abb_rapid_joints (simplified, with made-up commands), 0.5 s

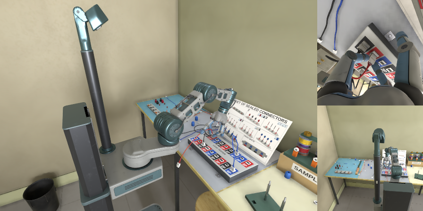R joints 14 -19 56 64 -30 82 127, 608 55 74, -39 3 -92, -4 -100 -2, 16, tips 0 -16 157, 97 0 156, 0 19 157, -97 0 156. Torso joints 593. Base. Camera -129 -678 731, 39 83 -40, 89 -45 -5
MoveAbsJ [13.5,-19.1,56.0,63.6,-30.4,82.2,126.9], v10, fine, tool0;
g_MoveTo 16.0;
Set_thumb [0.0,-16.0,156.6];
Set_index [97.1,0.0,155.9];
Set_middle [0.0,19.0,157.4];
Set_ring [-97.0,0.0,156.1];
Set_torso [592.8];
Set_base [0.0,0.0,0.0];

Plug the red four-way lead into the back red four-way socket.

MoveAbsJ [12.5,-18.3,57.4,61.3,-29.5,83.2,126.4], v20, fine, tool0;
g_MoveTo 1.0;
Set_thumb [0.0,-11.3,154.7];
Set_index [97.0,0.0,155.9];
Set_middle [0.0,9.0,152.9];
Set_ring [-96.6,0.0,156.2];
Set_base [0.1,0.0,0.0];
